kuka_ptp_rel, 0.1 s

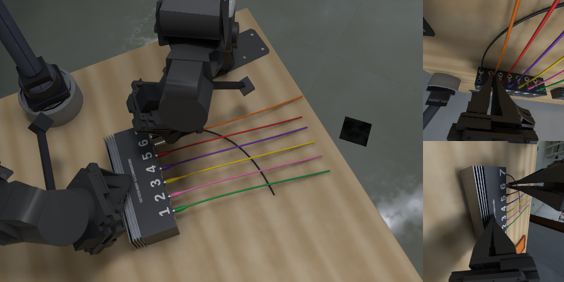R joints 49 7 126 10 63 58, 224 58 58, 1 69 -72, -1 72 69, 0. L joints 35 -28 145 46 62 -59, 187 152 41, -7 -53 -85, 99 -15 1, 5. Camera 496 88 643, -41 17 -90, 47 88 -4

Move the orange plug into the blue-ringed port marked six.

L: PTP_REL {A1 0.00, A2 0.00, A3 0.00, A4 0.00, A5 -0.04, A6 0.53}
L: GRIP(0.0)
